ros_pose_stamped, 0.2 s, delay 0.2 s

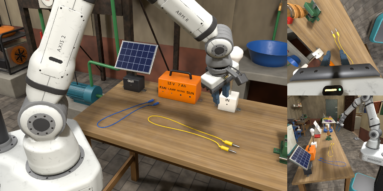R 585 -96 257, 34 18 -92, -94 -4 -35, 30. Base. Camera 26 -651 675, 40 78 -48, 89 -46 -2
pose: {position: {x: 0.5847, y: -0.0961, z: 0.2569}, orientation: {x: -0.720, y: 0.666, z: -0.063, w: 0.185}}
gripper: {position: 0.0298}
base: {forward: 0.0000, left: 0.0000, turn_left: 0.000}

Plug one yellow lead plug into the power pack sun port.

pose: {position: {x: 0.6523, y: -0.0705, z: 0.2014}, orientation: {x: -0.784, y: 0.610, z: -0.104, w: 0.060}}
base: {forward: -0.0001, left: 0.0000, turn_left: 0.000}
